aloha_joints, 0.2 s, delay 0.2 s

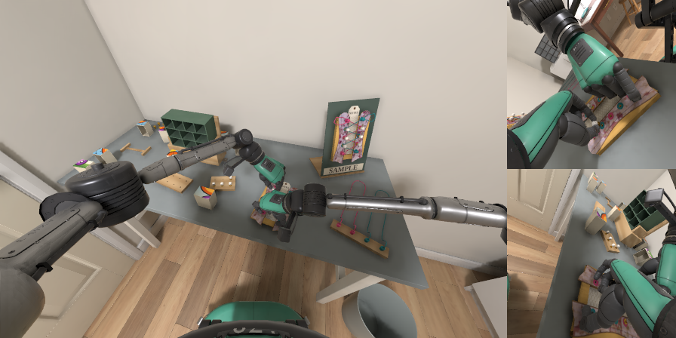R joints 72 51 -101 118 41 -40 32, 394 -51 14, 3 -2 -100, 60 80 0, 35, tips 15 12 111, 15 82 112, 7 43 75, -10 40 66, -21 39 59. L joints 71 12 -81 59 110 -65 -94, 499 -73 43, 14 -18 -97, 56 83 -7, 1, tips 15 -36 124, 17 -57 125, 6 -45 63, -10 -42 56, -22 -42 51. Torso joints 283. Base. Head 0 41. Camera 119 0 538, 69 0 -72, 0 -100 0
[1.236, 0.216, -1.410, 1.034, 1.912, -1.142, -1.634, 0.01, 0.015, -0.036, 0.124, 0.017, -0.057, 0.125, 0.006, -0.045, 0.063, -0.010, -0.042, 0.056, -0.022, -0.042, 0.051, 1.256, 0.886, -1.757, 2.067, 0.719, -0.697, 0.560, 0.36, 0.015, 0.012, 0.111, 0.015, 0.082, 0.112, 0.007, 0.043, 0.075, -0.010, 0.040, 0.066, -0.021, 0.039, 0.059, 0.283, 0.000, 0.000, 0.000, 0.000, 0.720]

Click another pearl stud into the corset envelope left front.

[1.227, 0.205, -1.408, 1.008, 1.910, -1.142, -1.652, 0.00, 0.016, -0.046, 0.121, 0.018, -0.047, 0.122, 0.006, -0.045, 0.063, -0.011, -0.042, 0.056, -0.021, -0.042, 0.051, 1.248, 0.882, -1.765, 2.051, 0.718, -0.691, 0.555, 0.36, 0.015, 0.013, 0.112, 0.015, 0.081, 0.114, 0.007, 0.043, 0.075, -0.010, 0.040, 0.065, -0.021, 0.039, 0.059, 0.282, 0.000, 0.000, 0.000, -0.001, 0.719]
